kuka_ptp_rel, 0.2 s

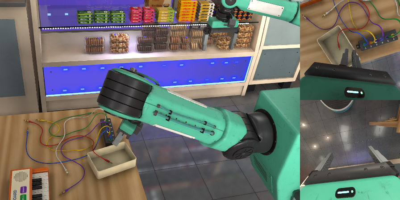R joints 115 3 -90 74 114 -98 73, 562 96 304, 0 0 -100, 0 100 0, 110. L joints 14 123 -39 139 71 -62 -73, 324 544 76, 10 40 -91, 88 -46 -10, 12. Torso joints 547. Camera -573 742 940, 76 -26 -59, -26 -96 9

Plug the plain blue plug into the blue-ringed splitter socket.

L: PTP_REL {A1 -7.19, A2 -6.05, A3 9.26, A4 1.57, A5 -6.78, A6 -12.21, A7 11.61}
